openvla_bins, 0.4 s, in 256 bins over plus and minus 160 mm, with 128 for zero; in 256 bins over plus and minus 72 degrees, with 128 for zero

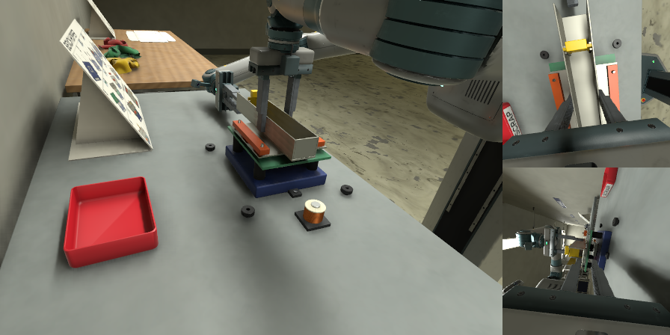R -35 -186 867, 39 50 -77, -7 85 52, 25. L 53 -101 682, -7 86 51, 92 -15 37, 56. Base. Camera 1175, 7 -86 -51

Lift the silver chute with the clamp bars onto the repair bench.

137 141 112 128 128 128 51 131 91 106 128 128 128 79 128 128 128
